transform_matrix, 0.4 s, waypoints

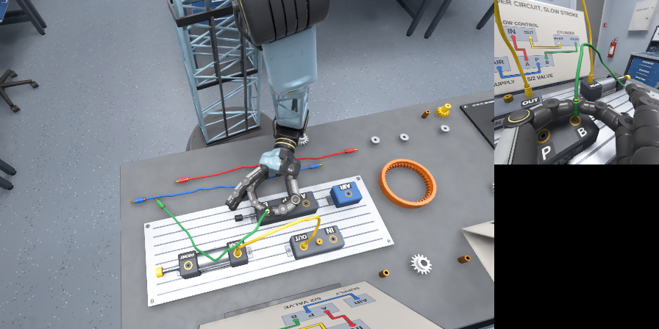R 672 -134 81, 76 -62 -20, -63 -77 0, 4, tips 0 -16 158, 30 95 176, 0 12 160, -30 95 176. Base. Camera 906 -272 781, -48 18 -86, 37 93 -2
matrix: 0.158 -0.633 0.758 0.672 -0.126 -0.775 -0.620 -0.134 0.979 0.002 -0.202 0.081; gripper: 0.004; thumb: 0.000 -0.016 0.158; index: 0.030 0.095 0.176; middle: 0.000 0.012 0.160; ring: -0.030 0.095 0.176
base: 0.000 0.000 0.000

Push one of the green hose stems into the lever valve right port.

matrix: 0.159 -0.626 0.764 0.664 -0.124 -0.780 -0.613 -0.127 0.979 0.003 -0.202 0.078; gripper: 0.000; thumb: 0.000 0.003 0.145; middle: 0.000 -0.018 0.138
